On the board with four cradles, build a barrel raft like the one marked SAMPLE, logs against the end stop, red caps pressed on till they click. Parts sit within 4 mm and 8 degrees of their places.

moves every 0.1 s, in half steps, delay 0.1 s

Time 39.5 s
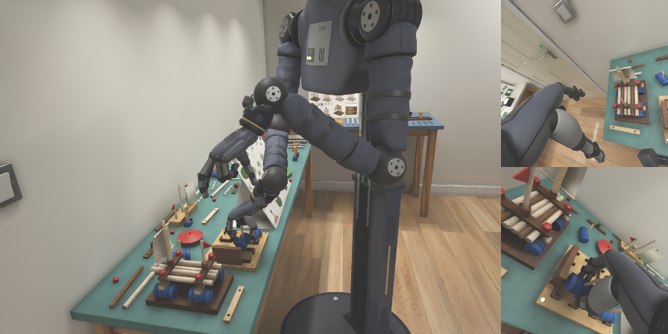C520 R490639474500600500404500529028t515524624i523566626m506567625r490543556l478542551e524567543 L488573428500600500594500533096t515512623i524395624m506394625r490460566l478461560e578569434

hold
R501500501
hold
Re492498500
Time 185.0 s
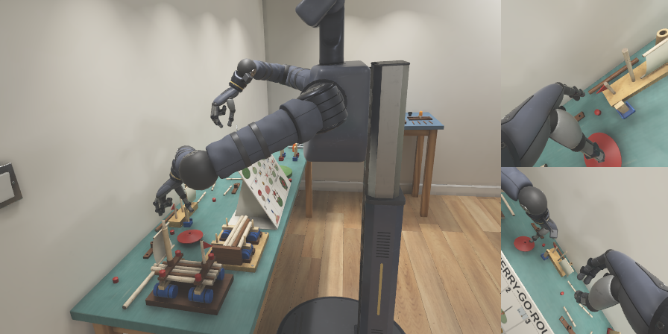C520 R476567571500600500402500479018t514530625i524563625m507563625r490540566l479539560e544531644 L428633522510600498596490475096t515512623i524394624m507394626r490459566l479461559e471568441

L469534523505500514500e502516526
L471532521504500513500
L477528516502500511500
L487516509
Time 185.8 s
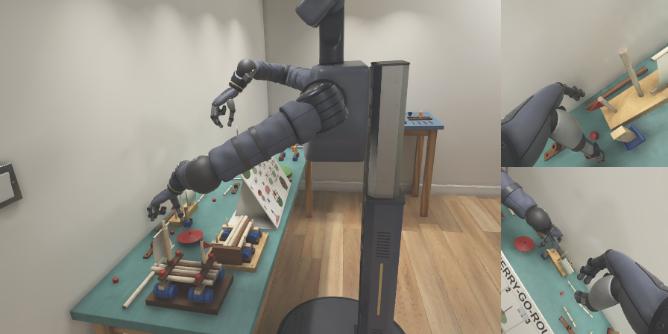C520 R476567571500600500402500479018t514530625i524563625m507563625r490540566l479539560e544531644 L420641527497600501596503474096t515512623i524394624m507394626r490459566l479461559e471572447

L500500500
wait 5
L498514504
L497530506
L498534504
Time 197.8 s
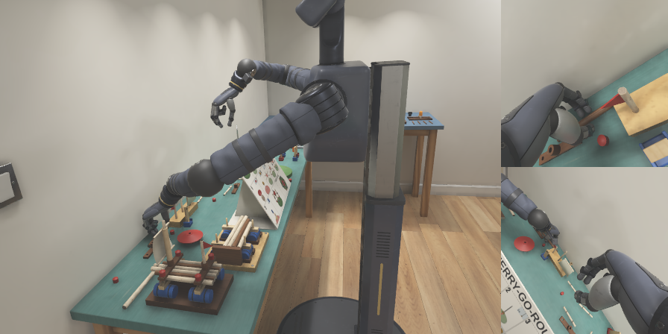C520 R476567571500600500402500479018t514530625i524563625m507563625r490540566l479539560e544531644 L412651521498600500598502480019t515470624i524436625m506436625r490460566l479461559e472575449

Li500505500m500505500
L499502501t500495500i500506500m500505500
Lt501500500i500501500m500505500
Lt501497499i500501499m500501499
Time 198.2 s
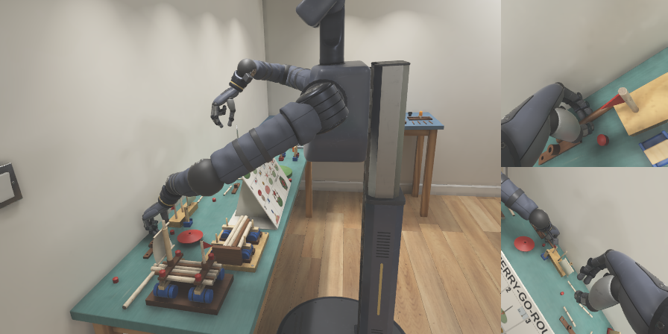C520 R476567571500600500402500479018t514530625i524563625m507563625r490540566l479539560e544531644 L412651521500600500598500480010t514467625i524442626m506442626r490460566l479461559e472575449

L500504500t501492497i499502498m500501498r500500499l500500499
Lt501488496i499505498m499503498r500500497l500500497
Lt501487496m499504498
Lm499505498r500500497
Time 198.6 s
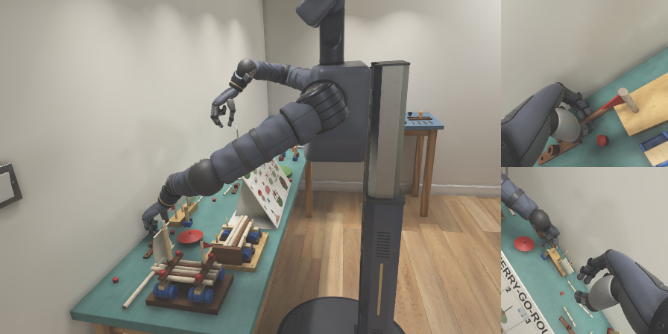C520 R477567571500600500402500479018t514530625i524563625m507563625r490540566l479539560e544532644 L412651521500600500598500480009t515466624i524442625m506442625r490460564l479461557e472575449

Lr500500497l501499498
L500494500i499506498l501499498
L500472500r500500497l501499498
L500444500r500500497l500500498
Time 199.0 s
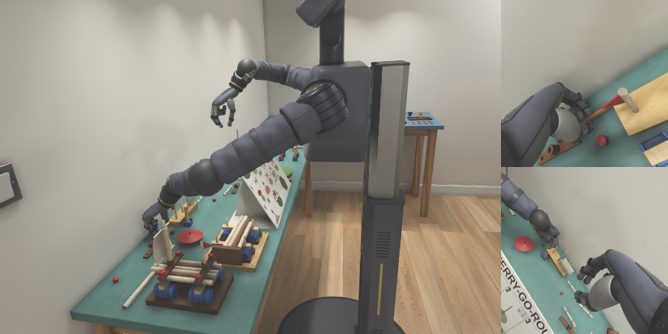C520 R476567571500600500402500479018t514530625i524563625m507563625r490540566l479539560e544532644 L412651521500600500598500480008t514465624i524442625m506442625r490460561l479460555e472575449

L501422499e486458478
L506412495500502497500r500499497l500500498
L522412488499504490500
L542426481495504483500
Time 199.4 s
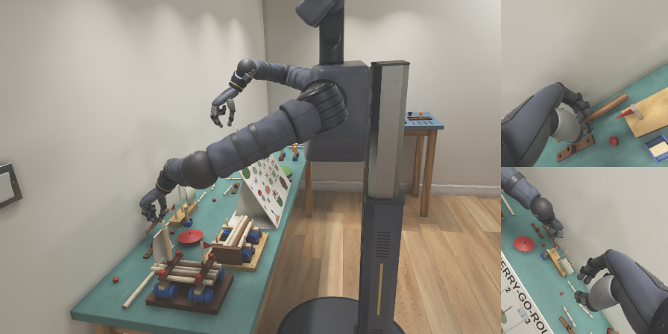C520 R476567571500600500402500479018t514530625i524563625m507563625r490540566l479539560e544531644 L413633521502600500598499479008t514465624i524442625m506442625r491460558l479460553e469565442

L561450469493504474500r499499499l500499499
L574472463493504468500e502474460
L580488460493504466500e506484462
L584498459492502464500r500498499l500499499e509490465
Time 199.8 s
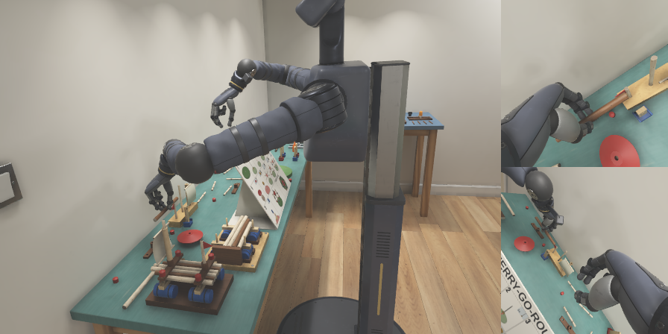C520 R476567571500600500402500479018t514530625i524563625m507563625r490540566l479539560e544532644 L428623513520598495595479477008t514465624i524442625m506442625r490459557l478459551e470559433

L584502459492502464500e510494467
L584504459492504464500e512498468
L584504459492504464500e511498471
L584504459492502464500
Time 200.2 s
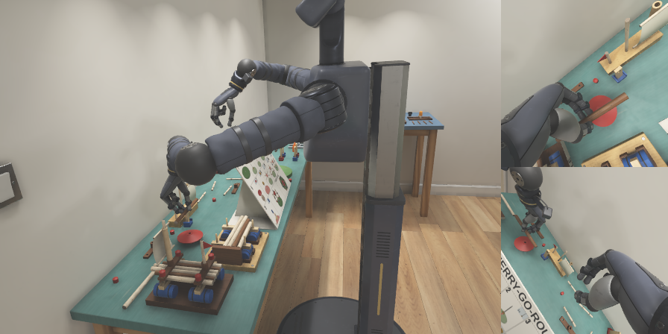C520 R476567571500600500402500479018t514530625i524563625m507563625r490540566l479539560e544531644 L447623504544589489586454476008t514465624i524442625m506442625r490457556l478458551e472558426

L584504459492502464500
L584504459490502466500
L583506460490502466500
L577514463492502467500
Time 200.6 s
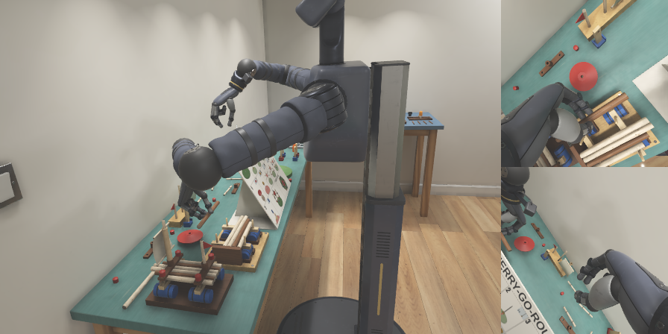C520 R476567571500600500402500479018t514530625i524563625m507563625r490540566l479539560e544531644 L466623495565574483571433479008t514465624i524442625m506442625r490457556l478458551e476560420

L557526473494502476500
L535530485495500486500
L516518494496500493500
hold
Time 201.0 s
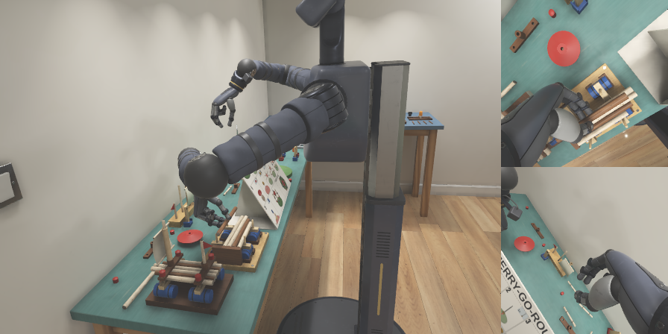C520 R476567571500600500402500479018t514530625i524563625m507563625r490540566l479539560e544531644 L477627490575563480560422482008t514465624i524442625m506442625r490457556l478458551e478563418

hold
hold
L493510501500498500500
L487524504
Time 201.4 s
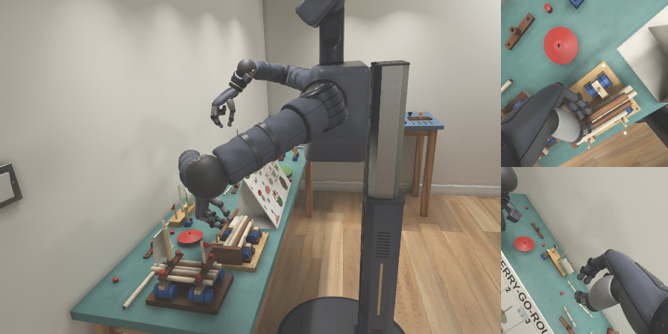C520 R476567571500600500402500479018t514530625i524563625m507563625r490540566l479539560e544531644 L477628490576562480559422482008t514465624i524442625m506442625r490457556l478458551e478563419

L491536502499498501500
L499538501
L504528499
L506516497t501492498i499504499m500504498e500500500
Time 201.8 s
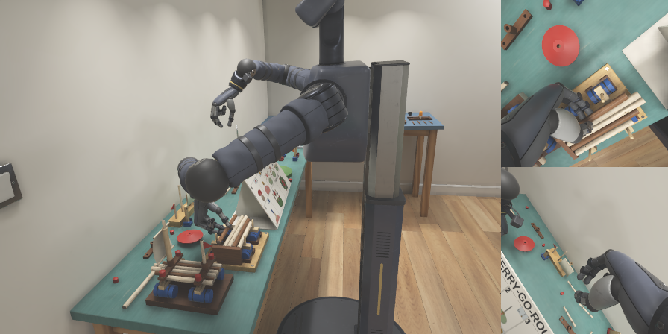C520 R476567572500600500402500479018t514530625i524563625m507563625r490540566l479539560e544531644 L476635490576562480560421483008t514465624i524442625m506442625r490457556l478458551e478566420

L504506496t500497499i500501499m500501499
Lt500501500i500499500m500499500
L500500500t500502500i500498500m500498500
Lt500503500i500497500m500497500
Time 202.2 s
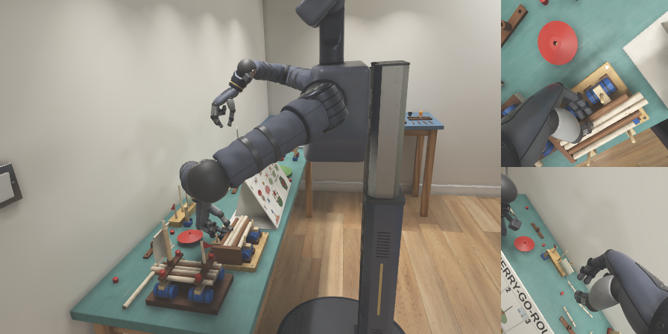C520 R476567571500600500402500479018t514530625i524563625m507563625r490540566l479539560e544531644 L477637490576562480560422483011t514467624i524441625m506441625r490457556l478458551e478566420

hold
Lt500501500i500497500m500497500r500501502l500501501
Lt501501500r500502504l500502504
Ll501503504
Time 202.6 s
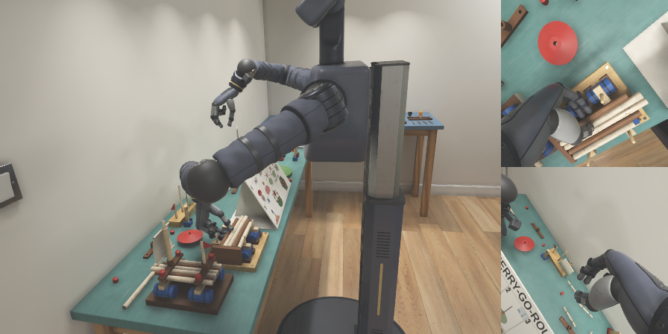C520 R476567571500600500402500479018t514530625i524563625m507563625r490540566l479539560e544531644 L477637490576562480560422483016t514469624i524438625m506438625r490458557l478458551e478566420

Lr500501506l501502505
hold
Lr500500504l500500503
Ll500500503
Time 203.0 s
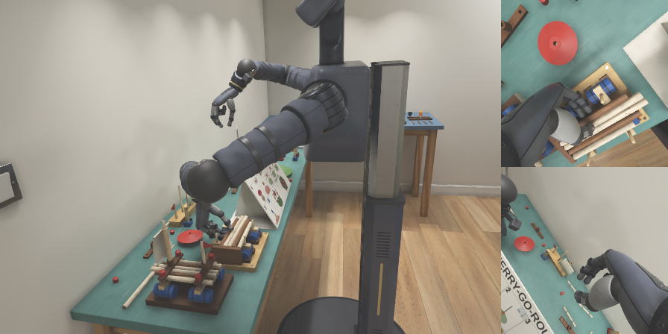C520 R476567571500600500402500479018t514530625i524563625m507563625r490540566l479539560e544531644 L477637490576562480560422483017t515469624i524437625m506437625r490459563l479461557e478566420

Lr500500502l500500502
Lr500500502l501500502e491482502
Le483464508
Lr500501501e481458509
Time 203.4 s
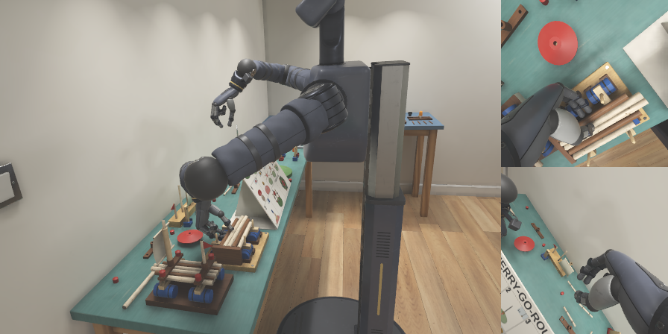C520 R476567571500600500402500479018t514530625i524563625m507563625r490540566l479539560e544532644 L477637490576562480560422483017t515469624i524437625m506437625r490459566l479461559e476562421

Le482458510
Le482456513
Le484458515
hold
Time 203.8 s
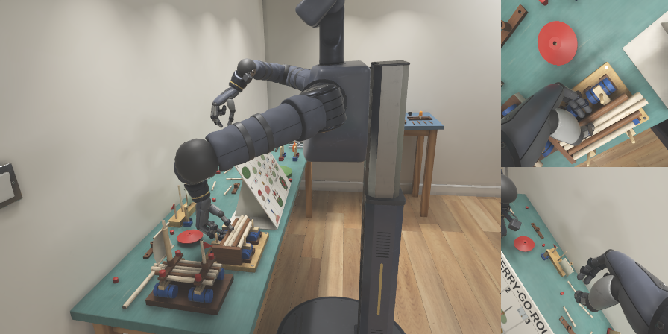C520 R476567571500600500402500479018t514530625i524563625m507563625r490540566l479539560e544531644 L477637490576562480560422483017t515469624i524437625m506437625r490460566l479461560e473555423

hold
hold
R485478511499492501500t501498500i500502500m500502500 L477484505t500502500i500498500m500498500e494486508
R467458527500482503500t501495500i500505500m500505500 L451470509501500504500
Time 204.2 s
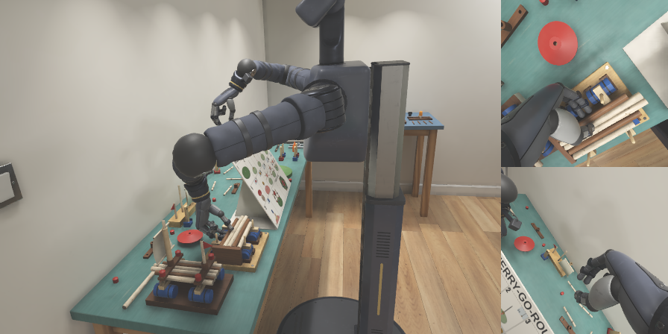C520 R476566572500600500402500478018t514530625i524563625m507563625r490540566l479539560e544531644 L476636490576562480560422483017t515469624i524437625m506437625r490460566l479461560e472552424

R439464549498474504500i500505500 L422474512506500519500
R416478568497468506500 L399486510510500532500
R412490585497462508500 L384492505511500542500e499486499
R429498594497458511500 L378494502512500546500e499484499
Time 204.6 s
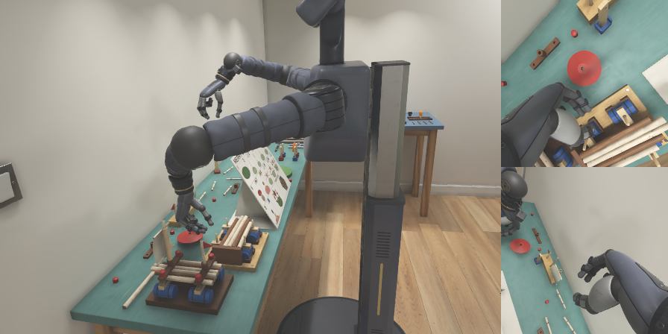C520 R459559586496600497411495455028t515525625i524568625m507568625r490540566l479539560e544533644 L453632492561578484575438479021t515471624i524435625m506435625r490460566l479461560e471547425

R482500602494454511500 L377496495512500546500e500492497
R540502604494452511500 L382496485512500543500e506496486
R580514592494456511500 L392496461511500539500
R595530573494460508500 L404496433508500533500
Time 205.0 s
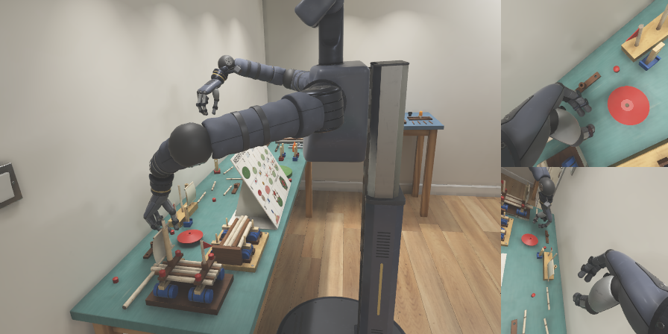C520 R463561608490599490432486428028t515525625i524568625m507568625r490540566l479539560e556538648 L426632489533594492590466475021t515471624i524435625m506435625r490460566l479461560e472546423

R582564552496464504500 L428502403506500522500
R559596536496466501500 L454508383e533498444
R534616520499468499500 L474516373500500500500e535496444
R517624509500474500500e496524498 L485518373497500497500e535502449
